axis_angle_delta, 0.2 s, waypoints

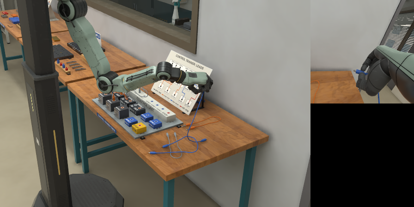R 560 -485 287, 51 3 -86, 73 -53 42, 0, tips 23 41 129, 25 66 131, 8 54 76, -13 52 68. Base. Camera -572 -1848 1078, 47 76 -44, 85 -52 1

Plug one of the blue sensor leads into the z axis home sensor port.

position: 0.3 -0.6 5.3; rotation: -0.80 0.12 0.59 5.0; gripper: 0.0; thumb: 0.0 0.8 -0.4; index: 0.1 -0.7 -0.4; middle: 0.0 0.0 0.0; ring: 0.0 0.0 0.0
base: 0.0 0.0 0.0
